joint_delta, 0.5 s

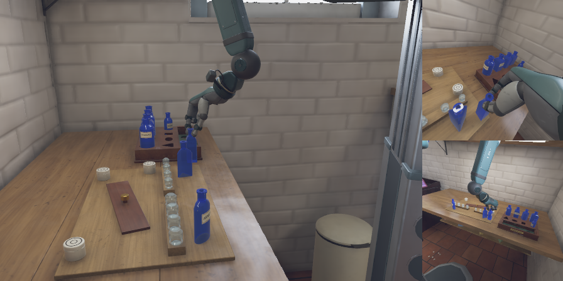R joints 11 80 118 -62 36, 467 -43 917, 25 31 -92, 78 -62 0, 7, tips 15 30 124, 16 60 125, 7 44 72. Torso joints 947. Camera 145 840 1159, 28 -92 -28, -96 -29 0

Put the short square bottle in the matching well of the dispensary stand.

R566391466666436498t500502500i500499499m500500500
